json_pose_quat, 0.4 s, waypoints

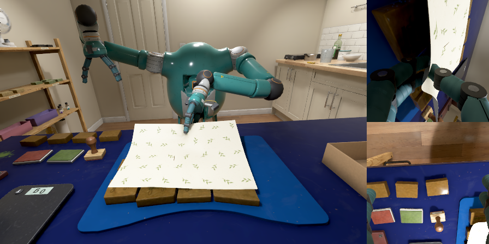R 368 -426 1078, 0 0 -100, 0 100 0, 126, tips 0 -75 146, 12 74 147, -12 74 147. L 579 -69 914, 71 -35 -60, 60 -14 79, 0, tips 0 5 147, 12 -4 147, -12 -6 148. Camera 1128 -59 1179, -92 -4 -39, -1 100 -6
{"right": {"position": [0.368, -0.426, 1.078], "rotation": [0.001, 0.000, 1.000, 0.000], "gripper": 0.126, "thumb": [0.000, -0.075, 0.146], "index": [0.012, 0.074, 0.147], "middle": [-0.012, 0.074, 0.147]}, "left": {"position": [0.579, -0.069, 0.914], "rotation": [0.394, 0.725, 0.527, 0.206], "gripper": 0.000, "thumb": [0.000, 0.005, 0.147], "index": [0.012, -0.004, 0.147], "middle": [-0.012, -0.006, 0.148]}}

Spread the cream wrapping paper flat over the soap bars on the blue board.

{"left": {"position": [0.583, -0.068, 0.916], "thumb": [0.000, -0.005, 0.142], "index": [0.012, 0.002, 0.145], "middle": [-0.012, 0.002, 0.144]}}
